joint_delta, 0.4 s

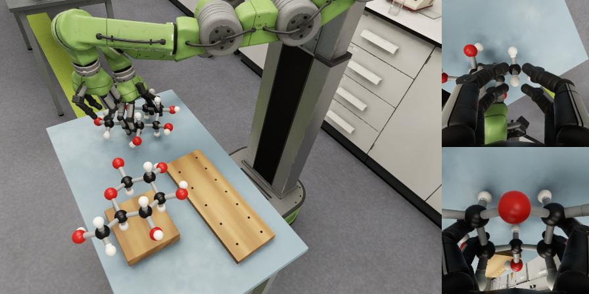R joints -2 18 -3 96 87 -156 -125, 479 -108 42, -12 31 -94, -93 -37 0, 92, tips 16 -58 146, 18 50 145, -18 51 145, -18 -51 145. L joints -29 50 19 28 146 120 -58, 594 -117 129, -7 -9 -99, 68 -73 2, 18, tips 18 17 147, 18 -17 146, -18 -18 146, -18 17 147. Torso joints 735. Base. Camera 781 573 716, -47 -50 -73, -78 62 8

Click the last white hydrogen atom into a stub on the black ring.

R501500499500498504496485t502535499i499452492m499452492r499548493 L500501499500501499500487t500492500i500505500m500508500r500492500 B500500500
